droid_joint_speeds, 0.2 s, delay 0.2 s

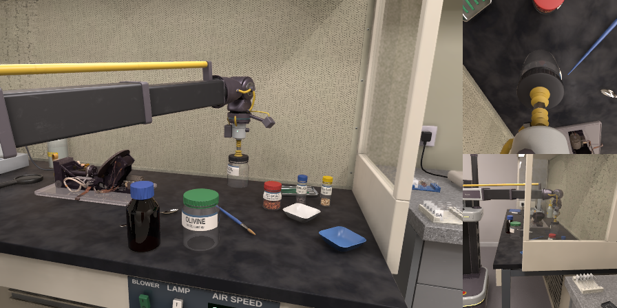R joints -59 95 213 212 0 -95 65, 515 774 133, 0 0 -100, -11 -99 0, 0. Torso joints 652. Camera 613 -92 337, -13 97 -22, 99 14 3

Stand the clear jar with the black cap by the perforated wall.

[-0.08, -0.06, 0.099, 0.099, -0.01, 0.05, -0.62, 1.00, 0.000]
